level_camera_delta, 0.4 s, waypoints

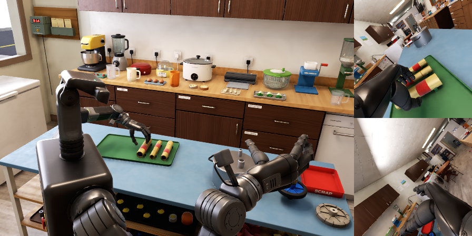R 230 297 562, 25 -12 96, 93 -23 -27, 96, tips 15 -12 123, 21 106 124, 4 106 125, -13 107 122, -28 104 102. L -179 761 1408, 29 95 -12, -93 31 18, 50, tips 15 -14 124, 21 -80 125, 4 -79 125, -13 -80 122, -27 -82 109. Base. Camera 821, 1 40 92, 100 -3 0

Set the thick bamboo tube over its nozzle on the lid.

R500500500500500500500 L511531496500500500490t500495500i500505500m500505500r500506500l500506500 B500500500
